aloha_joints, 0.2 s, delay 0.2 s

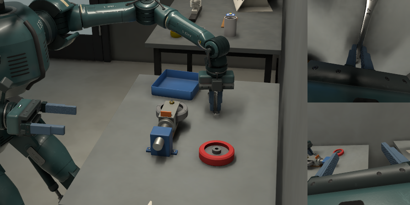R joints 6 19 26 144 -125 70 -16, 438 -263 239, 92 38 -8, 39 -91 12, 110. L joints 95 37 -111 59 -77 77 135, 589 324 20, -1 0 -100, 91 42 0, 13. Torso joints 257. Base. Camera 1096 -1073 804, -41 79 -46, 89 45 -3
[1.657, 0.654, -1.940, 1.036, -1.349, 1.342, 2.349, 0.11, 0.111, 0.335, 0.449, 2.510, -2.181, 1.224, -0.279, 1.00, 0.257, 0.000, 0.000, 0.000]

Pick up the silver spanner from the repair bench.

[1.757, 0.729, -1.918, 1.198, -1.371, 1.391, 2.268, 0.00, 0.111, 0.335, 0.449, 2.510, -2.181, 1.224, -0.279, 1.00, 0.257, 0.000, 0.000, 0.000]
